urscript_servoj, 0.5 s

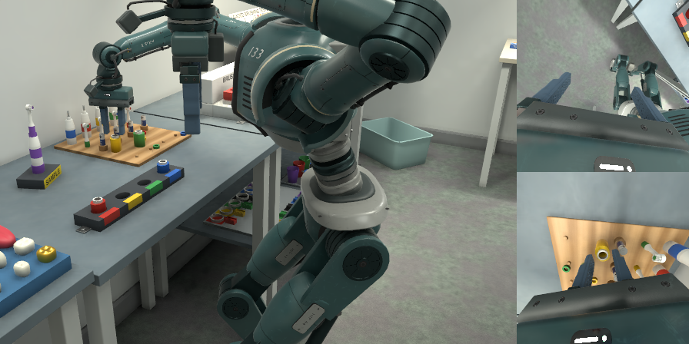R joints 100 59 -111 92 -85 77 -46, 485 -344 873, 0 0 -100, 98 -20 0, 34. L joints 31 122 5 126 136 -102 33, 233 345 1138, 0 0 -100, 0 -100 0, 110. Torso joints 344. Base. Camera 199 1117 1381, -7 -91 -40, -100 8 1
servoj([1.7513, 1.0217, -1.9409, 1.6117, -1.4844, 1.3478, -0.8085]) # right
rq_move(177) # right
servoj([0.5449, 2.1288, 0.0806, 2.1950, 2.3723, -1.7740, 0.5724]) # left
rq_move(0) # left
set_torso([0.344])
set_base([0.000, 0.000, 0.0000])

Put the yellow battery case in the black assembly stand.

servoj([1.6994, 1.0148, -1.9512, 1.6016, -1.5100, 1.2945, -0.8053]) # right
